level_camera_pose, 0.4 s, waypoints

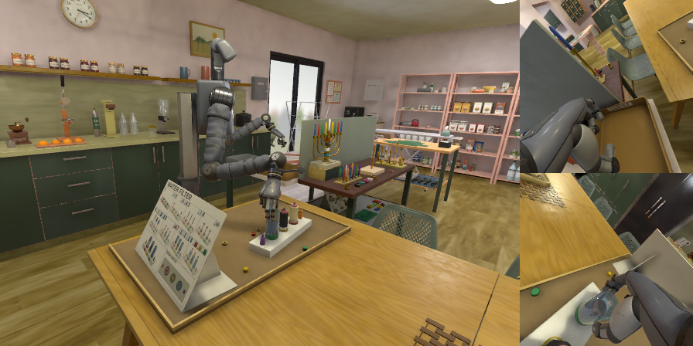R 67 449 1020, 0 100 0, -30 0 -95, 56, tips 15 12 124, 24 83 125, 6 82 125, -10 40 60, -21 40 54. L 137 343 1908, 0 100 0, -92 0 38, 28, tips 16 -17 107, 16 -77 108, 6 -44 74, -10 -41 66, -21 -39 59. Base. Camera 1361, 1 27 96, 100 -3 0
R517612505500600500470500405056t500500500i500500500m500500500r500500500l500500500 L534586727500600500408500538028t500500500i500500500m500500500r500500500l500500500 B500500500

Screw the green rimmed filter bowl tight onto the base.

R517612505500600500511500401057t500499500m500501500r500499503l501499503 Li500501500r500500499
